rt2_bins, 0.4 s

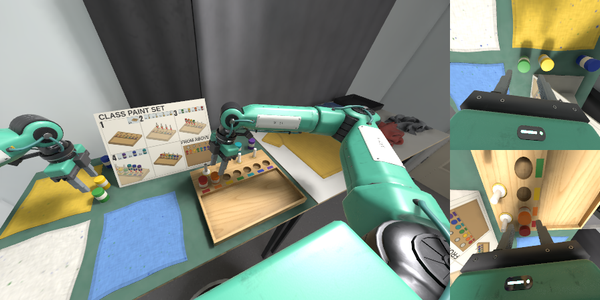R 497 -155 106, -4 27 -96, -98 -18 -1, 47. L 604 275 111, 1 -1 -100, 99 -17 1, 56. Base. Camera 133 -32 532, 69 -29 -66, -39 -92 0

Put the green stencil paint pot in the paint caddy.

0 146 78 148 116 126 120 139 128 128 128 128 128 128 126 128 128 128
